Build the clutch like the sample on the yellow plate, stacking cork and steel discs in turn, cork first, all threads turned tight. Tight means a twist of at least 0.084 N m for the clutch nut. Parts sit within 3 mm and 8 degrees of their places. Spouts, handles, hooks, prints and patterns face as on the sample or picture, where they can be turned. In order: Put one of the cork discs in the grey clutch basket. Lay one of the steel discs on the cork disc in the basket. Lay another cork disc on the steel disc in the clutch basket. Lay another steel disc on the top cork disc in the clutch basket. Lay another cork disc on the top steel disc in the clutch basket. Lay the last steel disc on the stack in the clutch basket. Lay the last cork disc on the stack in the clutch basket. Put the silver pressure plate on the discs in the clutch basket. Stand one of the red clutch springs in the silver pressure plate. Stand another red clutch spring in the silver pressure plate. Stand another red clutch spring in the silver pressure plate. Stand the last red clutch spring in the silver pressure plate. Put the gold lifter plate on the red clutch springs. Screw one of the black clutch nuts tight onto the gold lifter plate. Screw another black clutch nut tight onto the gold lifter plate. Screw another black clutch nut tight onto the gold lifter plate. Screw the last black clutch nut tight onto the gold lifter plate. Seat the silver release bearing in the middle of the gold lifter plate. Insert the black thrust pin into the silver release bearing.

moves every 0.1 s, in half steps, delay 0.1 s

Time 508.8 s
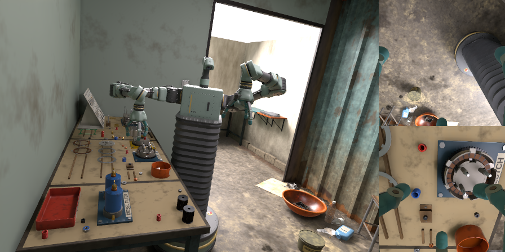C513 R431600566502600499599498486089t500446647i545526647m456525647e388545623 L568548535500600500401500510142t500582647i571459647m429459647e622504578

R393560437499492502500t500500499i503501500m496502500
R396564440499492502500t500497500
R401566443499492502500
R411560449499492502500
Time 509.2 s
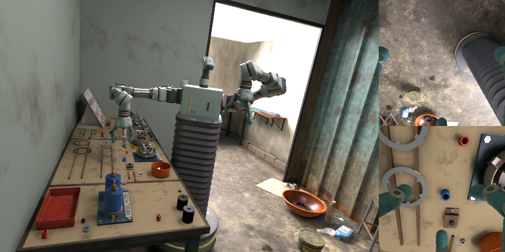C513 R416609557502600500599498489087t500448646i545525647m456525647e389547623 L568548535500600500401500510142t500582647i571459647m429459647e622504578

R426552456
R446538469499496502500
R465524480
R483512490
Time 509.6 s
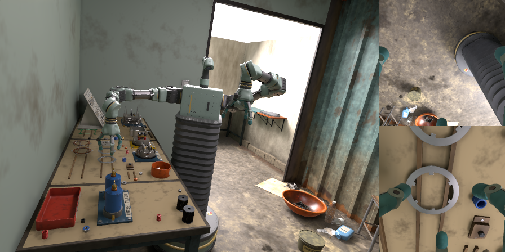C513 R402618549502600500600498493090t500447647i546526647m454526647e391551618 L568548535500600500401500510142t500582647i571459647m429459647e623504578

hold
hold
hold
R502498501
R502504501
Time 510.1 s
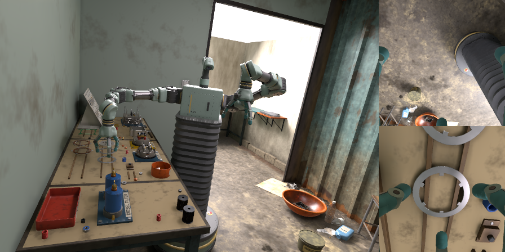C513 R401620548502600500600498494090t500447647i546526647m454526647e391552618 L568548535500600500401500510142t500582647i571459647m429459647e623504578

R502514501
R502530501
R503544502e508514486
R503544502e508516491
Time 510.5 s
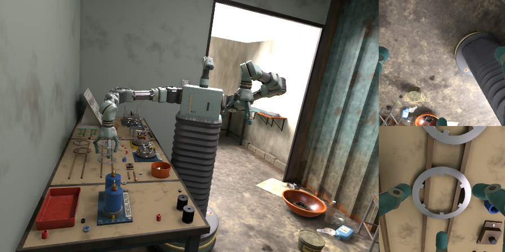C513 R401622548502600500600498494090t500447647i546526647m454526647e391553617 L568548535500600500401500510142t500582647i571459647m429459647e623504578

R503536502
R502520501
hold
hold
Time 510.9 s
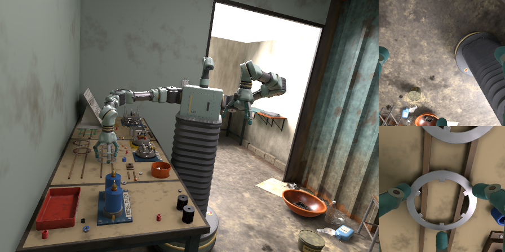C513 R401628547502600500600498494090t500446647i546526647m454526647e392555617 L568548535500600500401500510142t500582647i571459647m429459647e622504578

Ri496498500m504498500
Ri491495500
Ri495498500m504498500
Ri495498500m504498500
Ri499500500m504498500
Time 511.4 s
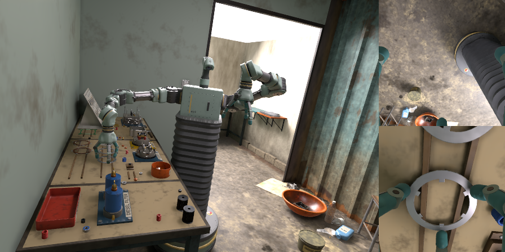C513 R401628547502600500600498494086t500446647i543525647m458524646e392555616 L568548535500600500401500510142t500582647i571459647m429459647e622504578

Rm504498500
Rm504498500
Ri499500500m504497500
Rt500506500i492496500m507496500
Rt500507499i491496499m507496499
Ri491495499m508495499
Rt500506500i490495499m509495499
Rt500505500i488494498m511494498
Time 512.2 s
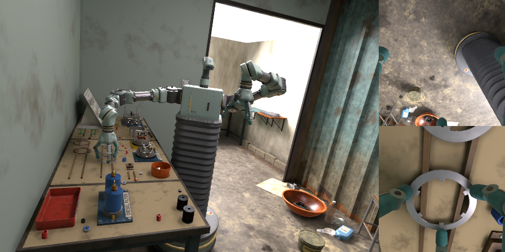C513 R401628547502600500600498494081t500451646i543524646m459523646e392555616 L568548535500600500401500510142t500582647i571459647m429459647e622504578

Rt500505500i487494498m512494498
Rt500506500i486493498m513493498
Rt500507500i485493498m514493498
Rt500508499i483492497m515492497
R500500504t500509499i482491497m517491497
R500492504
R500480504t500511499i480490496m519490496
R500454504i479489496m520489496
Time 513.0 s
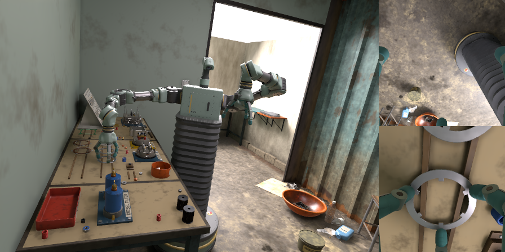C513 R401628547501600500600499494080t500452646i543523646m459522647e392555616 L568548535500600500401500510142t500582647i571459647m429459647e622504578

R504426505500502500500t500513498i478489495m521489495
R520400514
R541386526500504500500
R565386539500504500500
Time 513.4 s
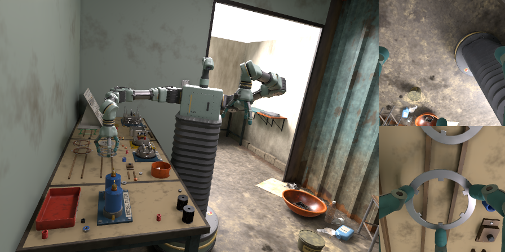C513 R403615549502600500600498493080t500451646i543523646m459522647e391549619 L568548535500600500401500510142t500582647i571459647m429459647e623504578

R583394552500506500500
R598408563500506500500
R608422569500508500500
R617436574502508501500
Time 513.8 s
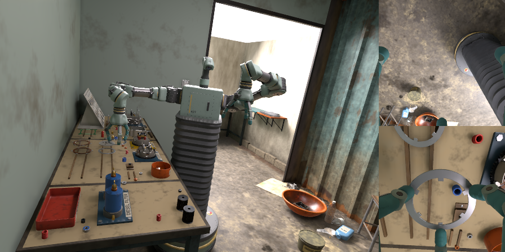C513 R416600557501600499599499489080t500451646i543523646m459522647e389543623 L568548535500600500401500510142t500582647i571459647m429459647e623504578

R620448576502508501500
R624464578503510499500
R622480577501510498500
R612500571501508498500
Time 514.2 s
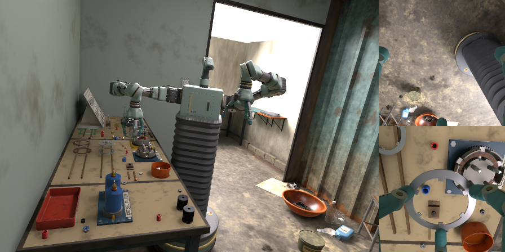C513 R435594569501600500599499484080t500451646i543523646m459522647e389542622 L568548535500600500401500510142t500582647i571459647m429459647e622504578

R594518561500506500500
R568532546
R545544530
R525550517501502498500
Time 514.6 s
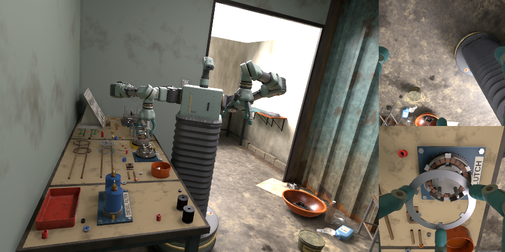C513 R447597576500600499598499482080t500451646i543523646m459522647e390544619 L568548535500600500401500510142t500582647i571459647m429459647e622504578

R513552510e503524495
R504554505
R502552504
R501552503
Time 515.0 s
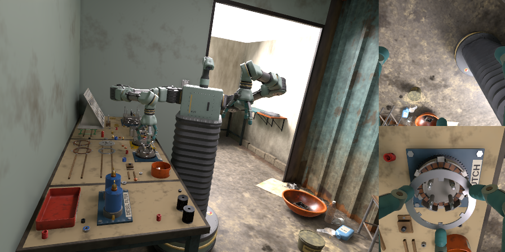C513 R449606577501600500598499481080t500451646i543523646m459522647e391548618 L568548535500600500401500510142t500582647i571459647m429459647e622504578

R501552503
R502546501
R502538501
R502524501
